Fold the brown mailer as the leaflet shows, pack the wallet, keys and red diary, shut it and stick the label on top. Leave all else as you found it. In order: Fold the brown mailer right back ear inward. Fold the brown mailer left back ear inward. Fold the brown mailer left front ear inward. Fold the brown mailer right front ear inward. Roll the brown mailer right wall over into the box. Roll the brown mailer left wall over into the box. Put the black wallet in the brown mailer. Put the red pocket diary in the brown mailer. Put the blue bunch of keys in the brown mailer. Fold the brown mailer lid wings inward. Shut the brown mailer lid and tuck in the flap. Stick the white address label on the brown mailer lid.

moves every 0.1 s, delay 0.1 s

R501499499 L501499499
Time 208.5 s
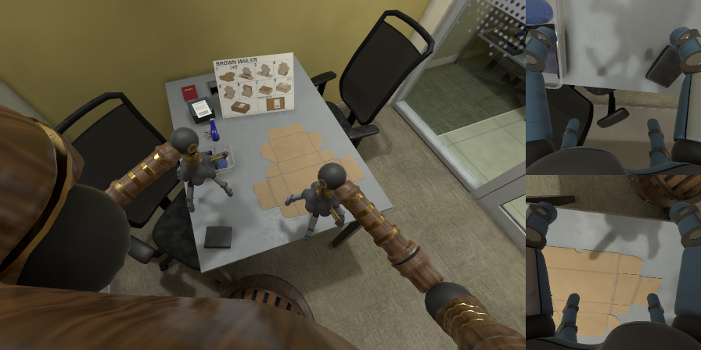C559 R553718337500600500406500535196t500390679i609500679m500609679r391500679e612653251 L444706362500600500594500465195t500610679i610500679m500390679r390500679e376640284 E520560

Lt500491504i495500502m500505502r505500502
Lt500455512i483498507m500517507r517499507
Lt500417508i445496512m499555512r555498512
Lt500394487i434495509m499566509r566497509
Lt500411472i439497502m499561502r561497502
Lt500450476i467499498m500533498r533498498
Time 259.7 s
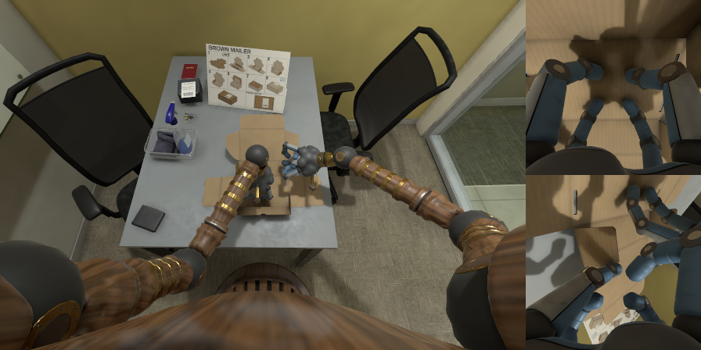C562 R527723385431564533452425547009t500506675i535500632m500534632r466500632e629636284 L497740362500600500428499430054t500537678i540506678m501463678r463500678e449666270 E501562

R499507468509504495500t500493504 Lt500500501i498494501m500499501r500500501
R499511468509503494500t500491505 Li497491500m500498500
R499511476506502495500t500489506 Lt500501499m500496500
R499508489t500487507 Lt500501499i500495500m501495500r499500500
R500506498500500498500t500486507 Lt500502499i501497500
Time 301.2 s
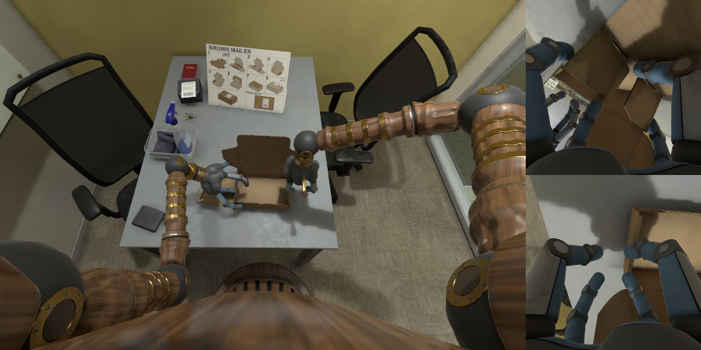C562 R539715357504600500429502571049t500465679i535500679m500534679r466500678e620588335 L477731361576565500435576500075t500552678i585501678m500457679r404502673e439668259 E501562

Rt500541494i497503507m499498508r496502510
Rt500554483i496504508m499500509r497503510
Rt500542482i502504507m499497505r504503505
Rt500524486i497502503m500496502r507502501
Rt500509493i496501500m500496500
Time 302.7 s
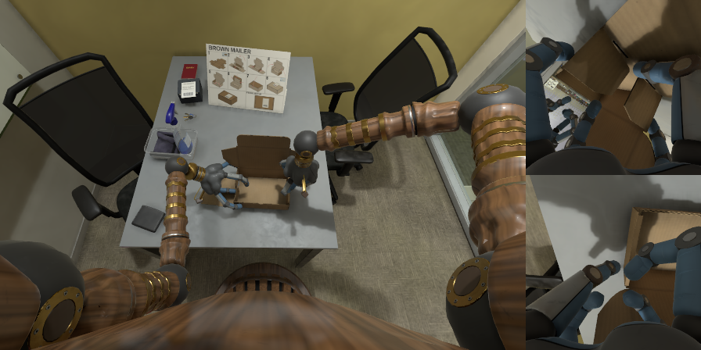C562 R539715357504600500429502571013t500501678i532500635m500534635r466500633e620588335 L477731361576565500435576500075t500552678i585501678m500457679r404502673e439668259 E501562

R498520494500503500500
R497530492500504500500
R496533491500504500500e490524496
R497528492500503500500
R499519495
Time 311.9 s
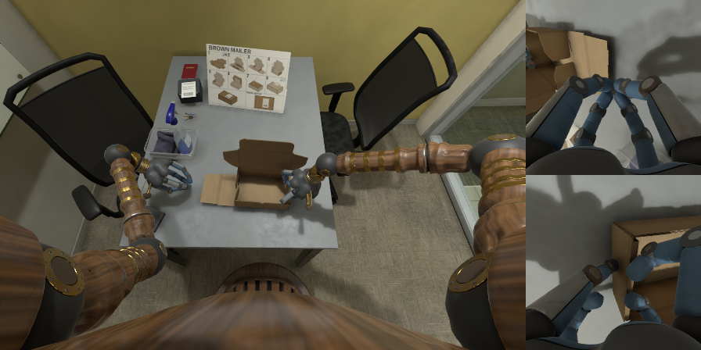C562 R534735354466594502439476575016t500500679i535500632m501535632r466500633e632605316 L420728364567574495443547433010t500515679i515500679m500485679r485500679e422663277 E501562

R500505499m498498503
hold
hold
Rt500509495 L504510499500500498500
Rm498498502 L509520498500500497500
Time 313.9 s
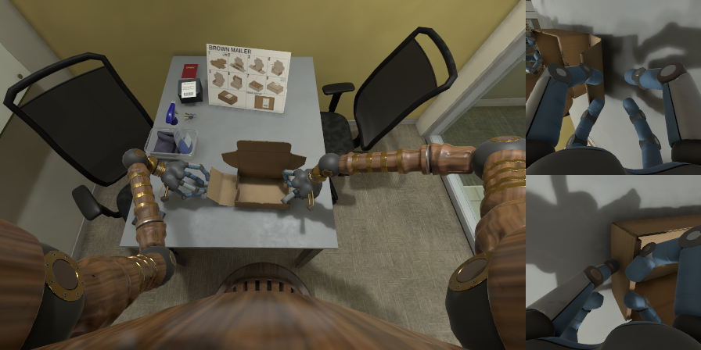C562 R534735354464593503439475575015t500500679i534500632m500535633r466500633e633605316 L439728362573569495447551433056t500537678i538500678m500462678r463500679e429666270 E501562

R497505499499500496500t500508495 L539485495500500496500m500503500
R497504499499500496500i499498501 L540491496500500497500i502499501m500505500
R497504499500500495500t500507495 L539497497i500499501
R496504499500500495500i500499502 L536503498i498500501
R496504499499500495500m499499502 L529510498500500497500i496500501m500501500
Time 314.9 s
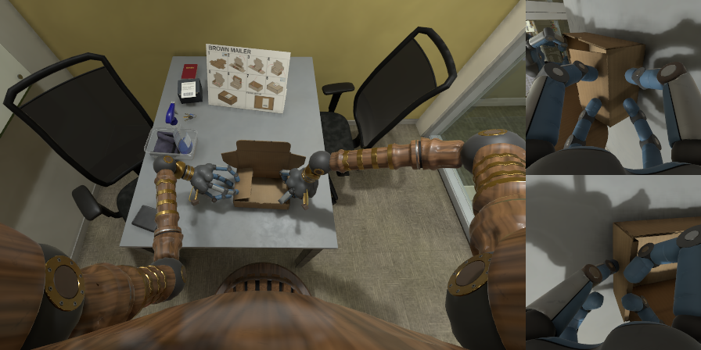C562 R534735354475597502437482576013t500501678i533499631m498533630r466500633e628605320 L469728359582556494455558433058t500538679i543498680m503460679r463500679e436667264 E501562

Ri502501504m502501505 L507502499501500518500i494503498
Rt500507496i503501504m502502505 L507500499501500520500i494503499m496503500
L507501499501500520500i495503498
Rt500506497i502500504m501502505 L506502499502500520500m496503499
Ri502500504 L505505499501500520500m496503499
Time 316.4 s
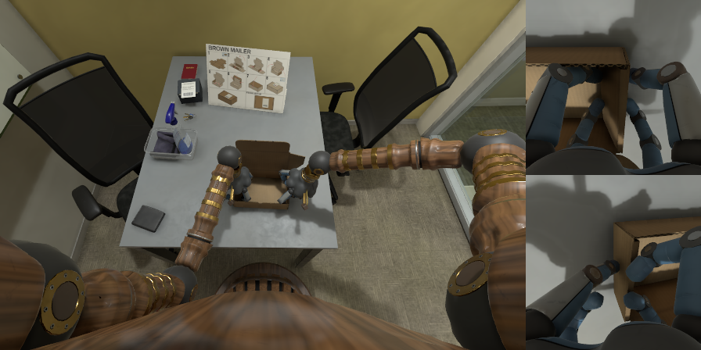C562 R533735354475597502437482576013t500501678i535501632m501534632r466500633e628605320 L475737358500600500425500434054t500538679i536501678m499464679r463500679e443668259 E501562

Rt500502499 L499500499i501500501
Lt500497500r502500500
Rt500501499m498503505 L499500499t500495500i501500500r504500500
L498501499t500495500r504500500
Rt500501500 L497501499t500495500r505500500
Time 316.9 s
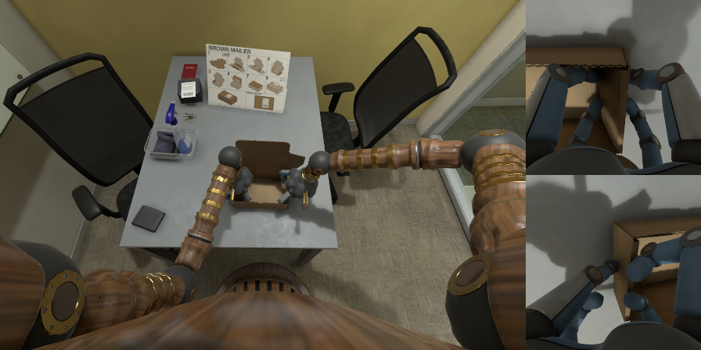C562 R533735354475597502437482576013t500501678i534500632m501534632r466500633e628605320 L475737358500600500425500434053t500535679i538500679m500463679r464500679e444668259 E501562

L497501499t500501500r505500500
Lr505500500
L497501499r505500500
Rt500500499i501498503 Lt500493497i492501497m499509497r508500496
Rt500499500 L497501499t500480491i475501489m499526488r524500487
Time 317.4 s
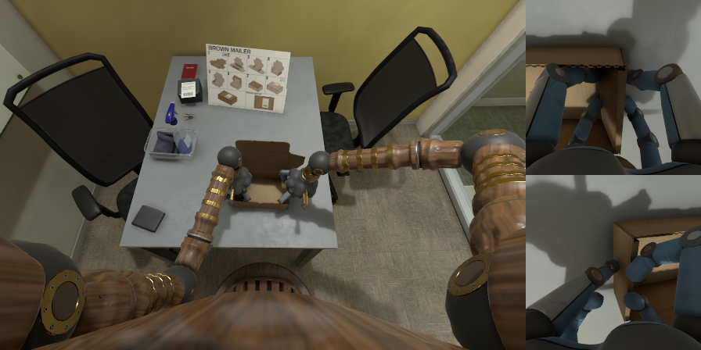C562 R533735354475597502437482576013t500501678i534500632m500534632r466500633e628605320 L474737358500600500425500434053t500535679i538499679m501462679r470500679e443668258 E501562

Rm498503505 Lt500471485i461501478m499540477r536499476
L498500500t500475485i462501476m498537476r537498473
L498500500i471505482m494528482r533496477
Rm498503505 Lt500481488i484506491m494516491r528495481
R498505498 L501500499500500499500i485505493m495515493r525494483
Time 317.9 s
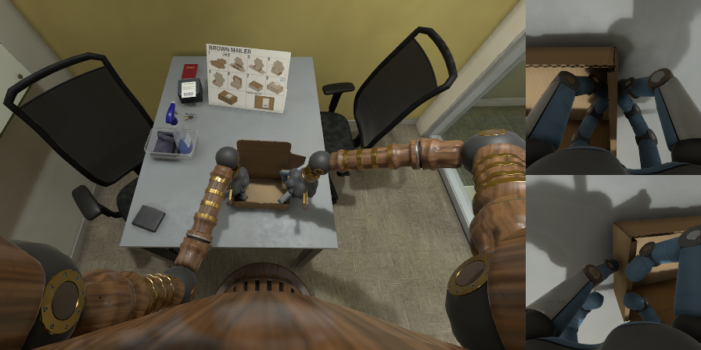C562 R533735354475597502437482576015t500500679i534499632m500534632r466500633e628605320 L473738358500600500425500434011t500517672i514497668m503486667r487504670e444668258 E501562

L500499500500500498500i485506492r526494482
L500499500500500498500i485507491m494515491r526494481
L500499500500500498500t500482488r526494480
L500499499500500497500i485508490m493515490r526493480
Ri502500503m498502504 L499499499500500497500
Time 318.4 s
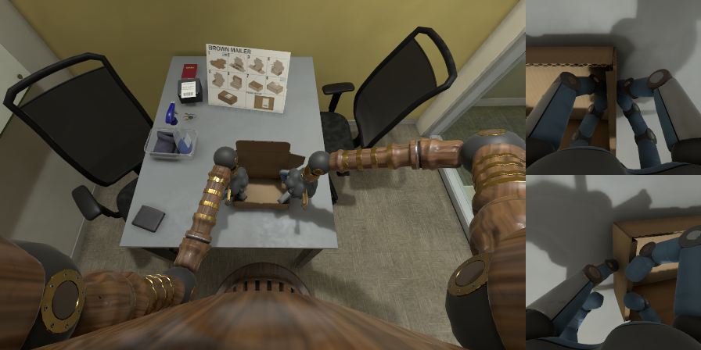C562 R533735354475597502437482576015t500500679i534499632m500534632r466500633e628605320 L472738358503600500425502434010t500516672i514497670m503487669r488504672e444668258 E501562

L499499500500500497500i485509490m492515490r526493479
L499498500i485510490
L499498500500500498500
Rm499502504 Lt500482487i485511490m491514490r527492478
hold
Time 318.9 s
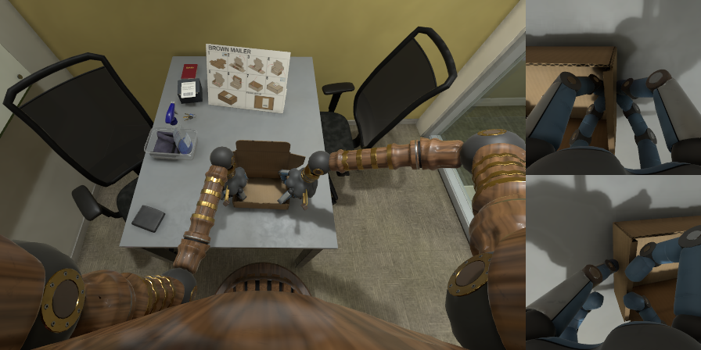C562 R533735354475597502437482575015t500500679i534500632m500535632r466500633e628605320 L472738358506600500425505434010t500516672i514497670m503486670r488504671e443668257 E501562

hold
Li486513491m490514491
hold
L499498500t500482486m489514491r528491477
hold
Rm499501503 Lt500481486i486515490
hold
Lm488513491r528490476
L499499499500500500500i487516491r529490476
L500500499500500506500
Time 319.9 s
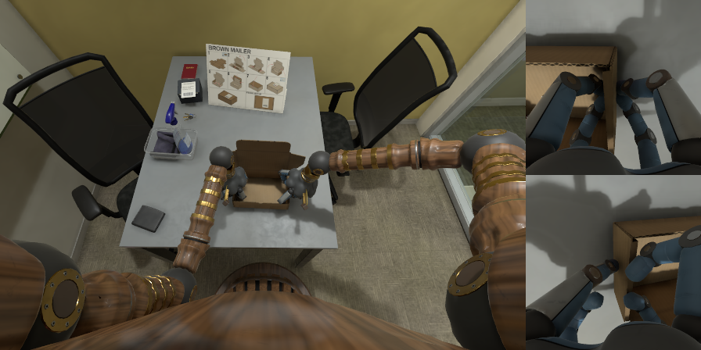C562 R533735354475597502437482576015t500500679i534500632m500535632r466500633e628605320 L472738358506600500425505434010t500515672i515498670m503486670r488504671e443668257 E501562

L501500499500500511500t500481486i487517491m487513492
L502501499501500514500
L503502499501500515500t500480485i488518491m486512492r529489475
Ri501500502 L503503499501500515500
L503503499501500516500t500479484i488520492m485512493
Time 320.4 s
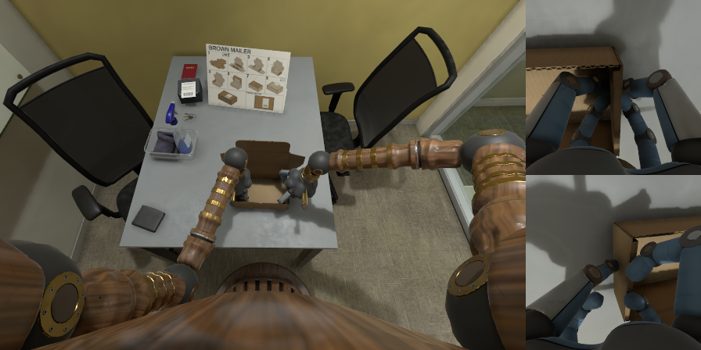C562 R533735354475597502437482576015t500500679i535500632m500535632r466500633e628605320 L472738359487599501425491434010t500516673i515498670m503486670r488504672e444668260 E501562

Rt500501500m498500503 L503504499501500516500t500478483m485511493r530488474
L503504499500500515500t500480485i488521493m484511494r531487473
L502504498500499510500
Lt500478483i489522493m483509495r531485472
L501504498500500503500
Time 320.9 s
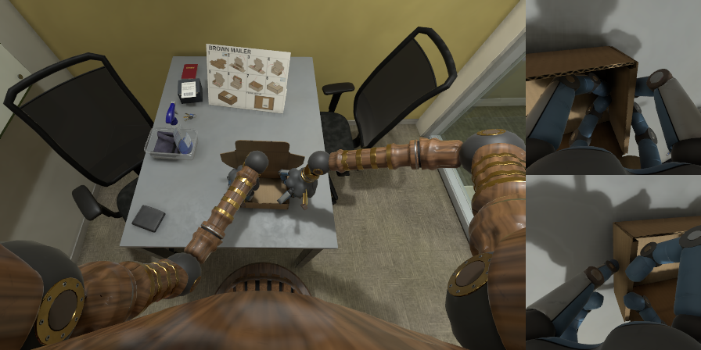C562 R533735354475597502437482576015t500501679i535500632m500535632r466500633e628605321 L472739359465594502429475434012t500518674i516498669m504486669r487506673e446667267 E501562

Rt500499500 Lt500477482i490522494m482508496
hold
L500503498t500482487i492513497m490506498r526491478
Rm498499503 Lt500494496i497504499m496502499r509496494
L501502498t500501500i501500500m500499500r499500500
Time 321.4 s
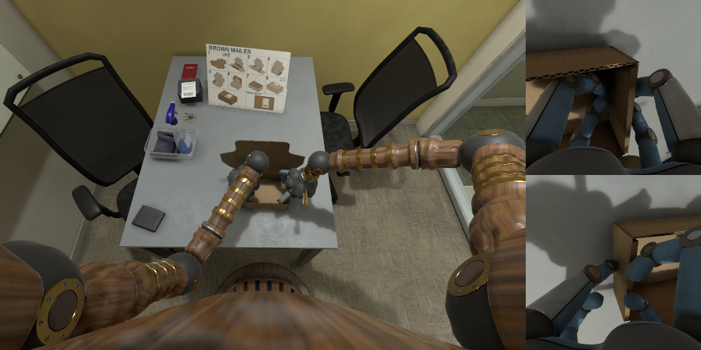C562 R533735354475597502437482575016t500500679i535500632m500535632r466500633e628605321 L473739359464593503429475435013t500519674i516498669m504487669r487507673e446667267 E501562

L501501498t500501500
Rt500501500 L501500498500500501500t500501500i502500501m500498501r498499500
Lt500502500i503500501m500497501r498498500
L500499497t500503500i504500501m500496501r496498500
L500498498t500503499i502500500m500498500
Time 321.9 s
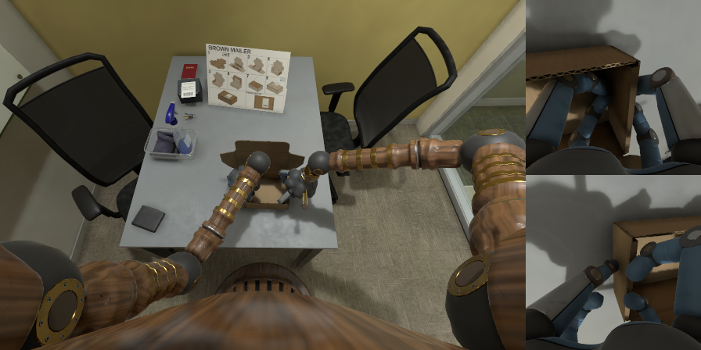C562 R533735354475597502437482575015t500500679i535500632m500534632r466500633e628605320 L473739359463593503429474434019t500523675i519498670m504484670r483508673e446667267 E501562

L500498499500499499500t500502499i500500499r497498499
Rt500500501m498499502 L499498499i497500499
L499498499m500501500r499499500
Rt500499501i500501503
Rt500503498 L499498500r501500500
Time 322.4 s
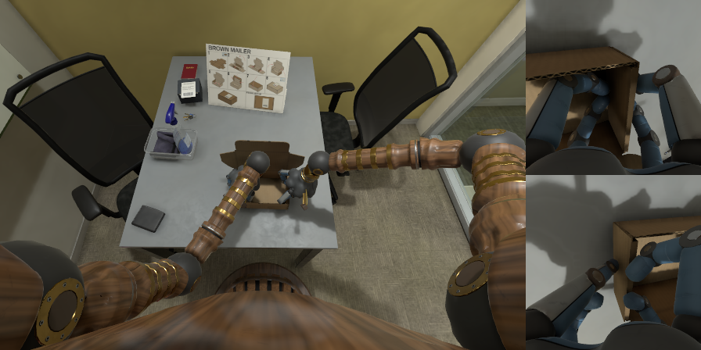C562 R533735354475597502437482575015t500500679i535500632m500534632r466500633e628605320 L473738358464593502430474434023t500525674i518498669m504483669r479506673e446667267 E501562

Lt500499500i499500500
Rt500502499 Lr502501500
Rt500499500
Rm499499502
Rt500499500
hold
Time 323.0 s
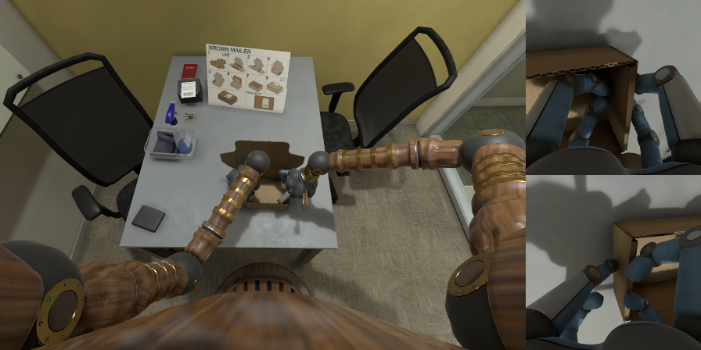C562 R533735354475597502437482575016t500499679i534500632m500535632r466500633e628605320 L473737358464593502430474434022t500525674i517498669m504483669r481507673e446667267 E501562

Rt500501500 L500500499
L500501499
hold
Lt500499500r500499500
R500505498500500499500t500499500
Ri501501502
Rt500500499 L498498499500500496500
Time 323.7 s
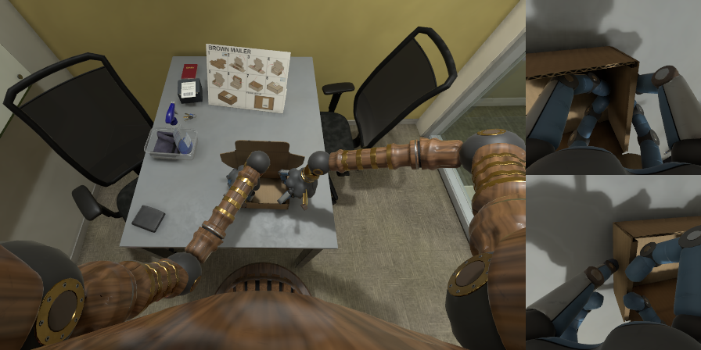C562 R533735354475597502437482575016t500499679i534500632m500535632r466500633e628605320 L473738358464593502430474434022t500525674i517498669m504483669r481507673e446667267 E501562

Rt500501499 L497496499500500489500r501499500
L496495499499500485500
Rt500502499i501500503m500499502 L496495500499500484500
L496489500500500486500t500504502i506501504m499494504r492498502
Rt500502499 L497478499500500490500t500507503i511501507m497488507r488496504
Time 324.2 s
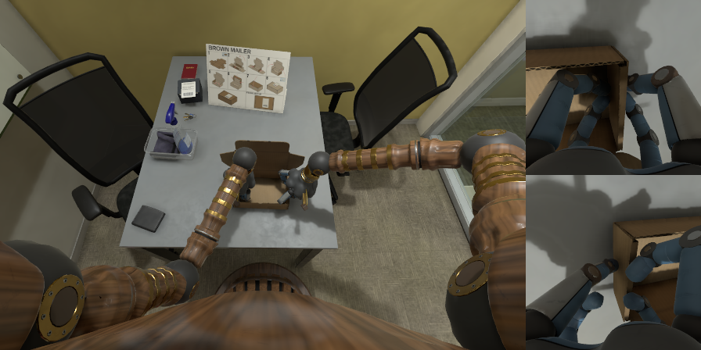C562 R533735354475597502437482575016t500499679i534500632m500535632r466500633e628605320 L472736358482598501426487434021t500524674i517498669m504483669r482506673e444668261 E501562

L497469499499500493500t500508503i513501507m497487507r487496504
Rt500503499 L495466500499500495500t500506502i511501505m498489505r491497503
L488468500500500496500i507501504m499493503
L477471499t500502501i504501502r497499501
L477479498i503500501m499497501r498499501
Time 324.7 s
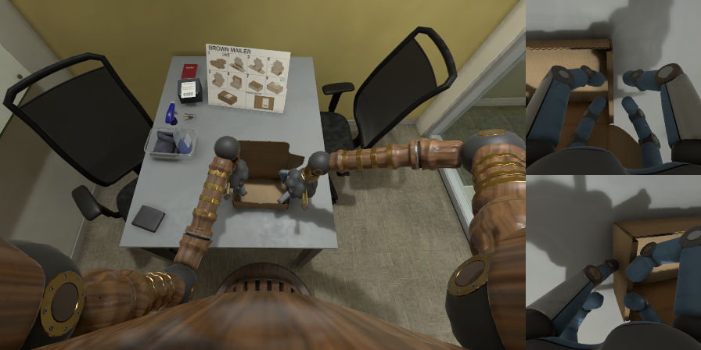C562 R533735354475597502437482575016t500500679i535500632m500535632r466500633e628605320 L470721358496600501425498434046t500533678i532500677m501468678r467501678e443668259 E501562

L487491498499500500500
Rm500498502 L497498499
Ri500500503
hold
Lt500497501i500500501m500500501r500500501
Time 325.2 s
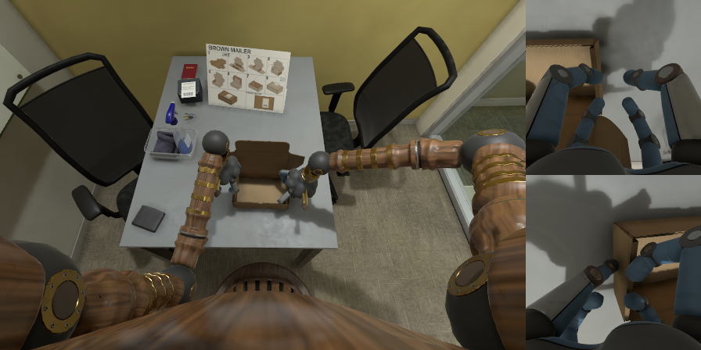C562 R533735354475597502437482575015t500500679i535500632m500535632r466500633e628605320 L464715358497600500425498434049t500534679i535500679m500465679r466500679e443668259 E501562

Lt500484501i499499505m500501505r501499505
Lt500460494i501497509m499503508r503498508
Lt500445482i499496509m499504508r504497508
Li496496505m499498506r497497506
Lt500476486i494498501m500499503r499498503
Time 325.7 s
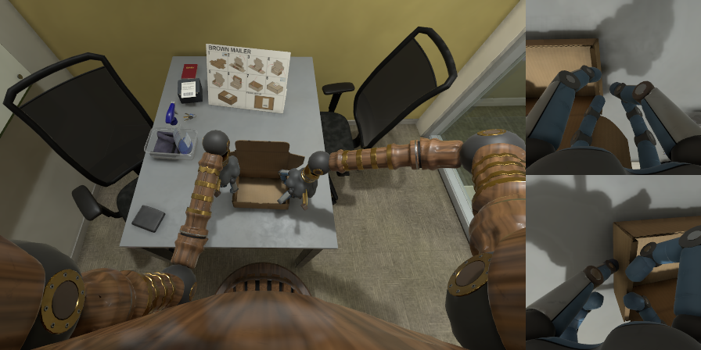C562 R533735354475597502437482575015t500500679i534500632m500535632r466500633e628605320 L464715358497600500425498434010t500495674i538497688m499465687r465498688e443668259 E501562

L499500499t500491493m500504500r504499500
Lt500497498i497500499m500507498r507500498
Lt500505504i494502491m500510490r512501490
Lt500518512i495503472m501508471r505503470
Lt500523515i503504452m501501452r500503452
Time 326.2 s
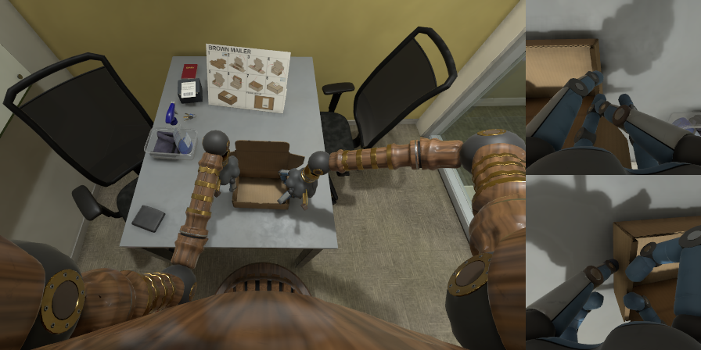C562 R533735354475597502437482575015t500500679i534500632m500535632r466500633e628605320 L464715358496600500425498434000t500474662i528495687m499469688r473497687e443668259 E501562

Rt500502498 Lt500519512i510503459m501495451r487502456
Lt500511507m501499466
Rt500503498i500500504 Lt500507504m500495492
Li504500496m500497497r496500497
Rt500504498 Li502500495
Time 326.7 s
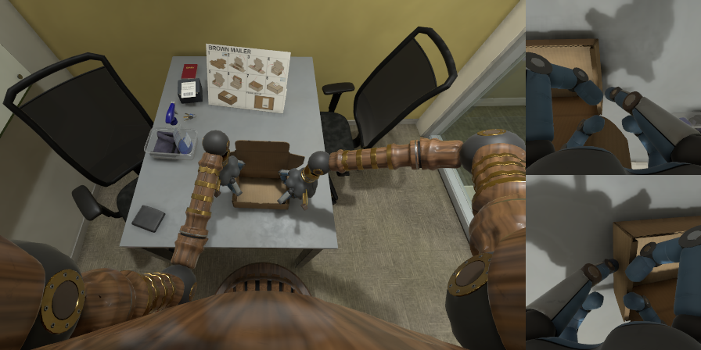C562 R533735354475597502437482575016t500499679i534500632m500534632r466500633e628605320 L464715358497600500425498434009t500496676i532500637m500467634r467500634e443668259 E501562

Rt500503498 L499507499
Rm500498501 L499521499
L500531499
Rt500504498 L500533499
Rt500505498 L499528499
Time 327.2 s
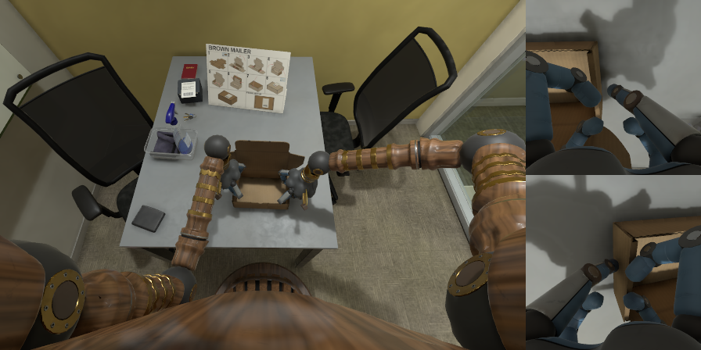C562 R533735354475597502437482575015t500499678i534500632m500534632r466500633e628605320 L464723358496600500425497434015t500500679i534500632m500466632r465500632e443668258 E501562

L499519499
Rt500504498 L499512499
L499509500
L499510499
Ri501499503 L498513499i500500502
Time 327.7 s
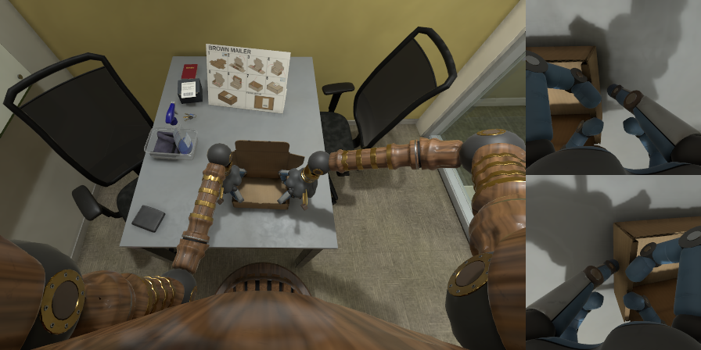C562 R533735354475597502437482575014t500501679i534501632m500534632r466500633e628605321 L464733358497600500424498435014t500500679i534500630m500466630r465500632e443668257 E501562

L497513499500499501500m500499503
Li500500503m500499503
Rt500503498
Li500500504
Rt500502499 Li499500505m500499507
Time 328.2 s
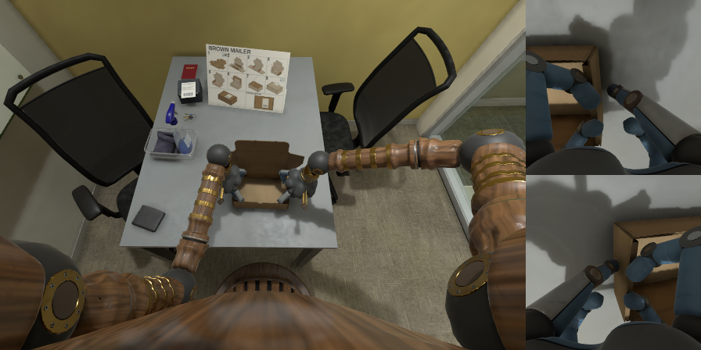C562 R532735355475597502437482575014t500500678i534500632m500534632r466500633e627606321 L464734359499600500425499434014t500500679i535500628m500466628r465500632e443668257 E501562

R501501498499500495500 L496507499
R503496498499500488500 L496502498i499500506m499499508
R504491498499499483500i501498503e477487525 L497497498i499500506
R505487499499499482500t500499501i500498501m499499501e474484527 L497492499i500501506m499498505
R508479497499500485500t500498501i500499499m500501500e483482521 L493483498i500501504
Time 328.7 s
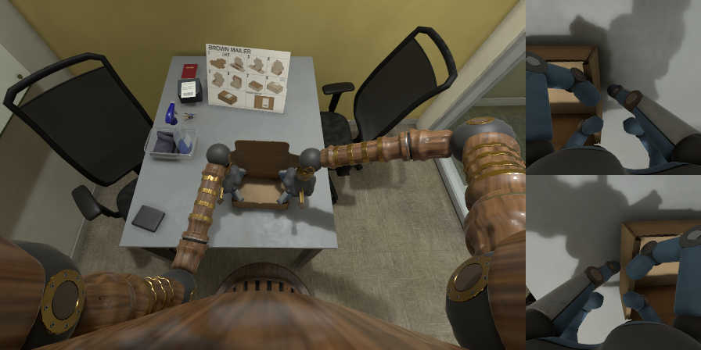C562 R535733353492600500434495575011t500502678i535499635m500533633r466500633e622603326 L464732358497600500425498434015t500500679i534500634m500466634r465500632e443668256 E501562

R515470493500500491500i499501498m500501499e502477510 L487471495i500500499m500500499
R520464491i499501497m500501499e517472501 L481464493i500500496m500501497
R522462490500500499500m500501499e523470496 L478462492m500501497
R518471492 L482471494
R508486497 L490487497m500500499
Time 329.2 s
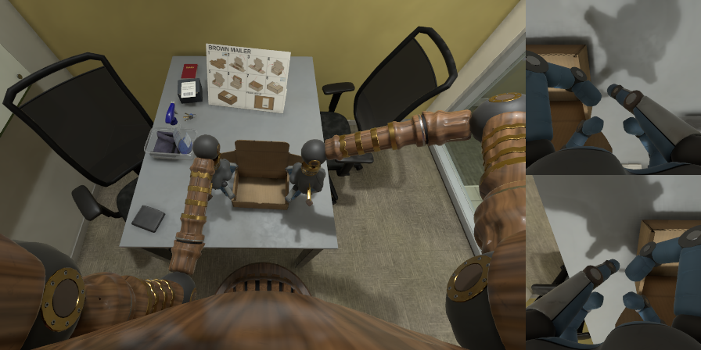C562 R545716350503600500434502575014t500500679i534500632m500534632r466500633e626589330 L455716356497600501425498434015t500500679i534500633m500466633r465500632e443668254 E501562

hold
hold
L500500500
L500499499
hold
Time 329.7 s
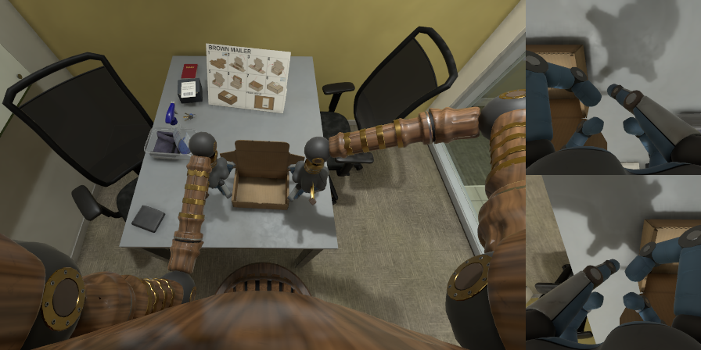C562 R546714349503600500434502575015t500500679i534500632m500534632r466500633e628587329 L454714355496600500425497434015t500500679i534500632m500466632r465500632e443668254 E501562

R499500497 L500499498
hold
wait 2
Lt500506503i501500505m500499505r499500505
Lt500532511i512500525m500488525r489500525
Lt500571511i540500544m500460544r460500544
